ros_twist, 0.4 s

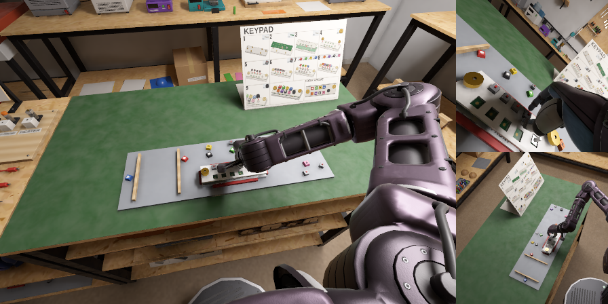R 437 -208 46, 5 -1 -100, 97 -25 5, 8, tips 13 26 104, 13 56 106, 6 38 54, -9 35 48, -18 34 44. Base. Head -24 52. Camera 120 -33 554, 57 -25 -78, -40 -92 0

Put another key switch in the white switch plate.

twist: {linear: {x: -0.021, y: 0.004, z: 0.036}, angular: {x: 0.02, y: 0.08, z: 0.00}}
gripper: {position: 0.013}
thumb: {thumb_x: 0.000, thumb_y: 0.002, thumb_z: 0.000}
index: {index_x: 0.000, index_y: 0.000, index_z: 0.000}
middle: {middle_x: 0.000, middle_y: 0.000, middle_z: 0.005}
ring: {ring_x: 0.000, ring_y: -0.003, ring_z: 0.006}
little: {little_x: -0.001, little_y: -0.001, little_z: 0.005}
cmd_vel: {linear: {x: 0.000, y: 0.000}, angular: {z: 0.000}}
head: {pan: 0.00, tilt: 0.00}
